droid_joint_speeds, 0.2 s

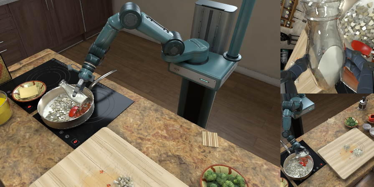R joints 28 21 45 99 91 43 16, 598 -309 133, 80 11 -58, -43 -58 -70, 53, tips 0 -35 122, 10 32 123, -10 33 123. Torso joints 794. Camera 1023 397 816, -59 -46 -66, -61 79 0

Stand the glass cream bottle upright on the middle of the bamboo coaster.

[-0.03, 0.16, -0.06, 0.22, 0.09, 0.45, -0.84, 0.64, 0.000, 0.000, 0.000, 0.000, 0.000, 0.000, 0.000, 0.000, 0.000, 0.000]
